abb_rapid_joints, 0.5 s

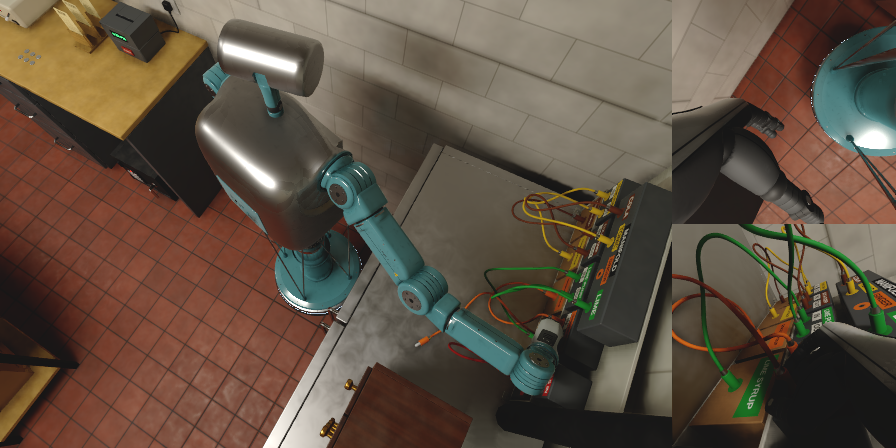R joints -23 63 96 45 67 -92 -98, 124 -821 1215, 22 -34 -91, 96 23 14, 2, tips 19 35 105, 19 58 107, 7 45 63. L joints 5 7 -33 27 17 -40 26, 93 231 657, -75 -4 -66, -65 -16 75, 96, tips 15 12 123, 21 -106 124, 4 -106 125. Torso joints 524. Base. Camera -298 -560 2282, 25 30 -92, 70 -71 -5
T_ROB_R: MoveAbsJ [-22.7,62.6,96.5,45.4,67.1,-92.3,-97.7], vmax, fine, tool0;
T_ROB_R: g_MoveTo 1.9;
T_ROB_R: Set_thumb [18.8,34.6,105.0];
T_ROB_R: Set_index [18.6,58.4,107.3];
T_ROB_R: Set_middle [6.6,44.8,62.8];
T_ROB_L: MoveAbsJ [4.8,6.6,-33.2,26.5,17.4,-39.8,25.7], vmax, fine, tool0;
T_ROB_L: g_MoveTo 96.0;
T_ROB_L: Set_thumb [15.2,12.0,123.1];
T_ROB_L: Set_index [21.2,-105.7,124.2];
T_ROB_L: Set_middle [4.1,-106.2,125.3];
Set_torso [524.1];
Set_base [0.0,0.0,0.0];

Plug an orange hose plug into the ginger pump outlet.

T_ROB_R: MoveAbsJ [-23.9,71.5,97.9,27.6,66.5,-88.2,-105.7], vmax, fine, tool0;
T_ROB_R: g_MoveTo 0.0;
T_ROB_R: Set_thumb [20.5,56.8,91.0];
T_ROB_R: Set_index [24.1,36.0,91.0];
T_ROB_R: Set_middle [6.6,44.3,63.1];
T_ROB_L: MoveAbsJ [4.4,6.7,-33.4,27.6,16.6,-40.5,26.8], vmax, fine, tool0;
Set_base [0.0,0.2,0.0];
